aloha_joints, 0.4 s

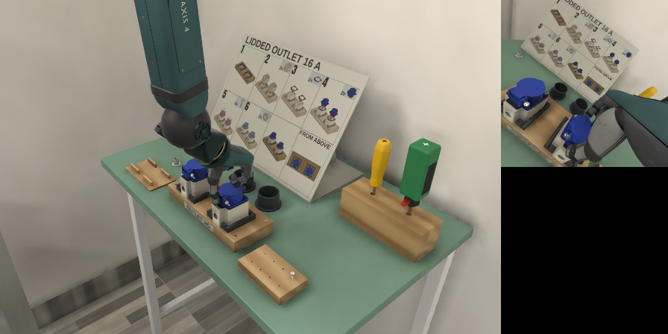R joints 66 62 113 -32 12, 284 -456 95, 13 3 -99, 24 -97 0, 34, tips 15 12 125, 15 77 126, 6 44 74. Torso joints 838. Base. Camera -371 -174 608, 75 -38 -54, -44 -90 1
[1.156, 1.081, 1.965, -0.563, 0.215, 0.35, 0.015, 0.012, 0.125, 0.015, 0.077, 0.126, 0.006, 0.044, 0.074, 0.838, 0.000, 0.000, 0.000]

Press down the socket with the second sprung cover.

[1.156, 1.081, 1.964, -0.563, 0.215, 0.18, 0.015, 0.018, 0.124, 0.016, 0.074, 0.125, 0.006, 0.044, 0.070, 0.838, 0.000, 0.000, 0.000]
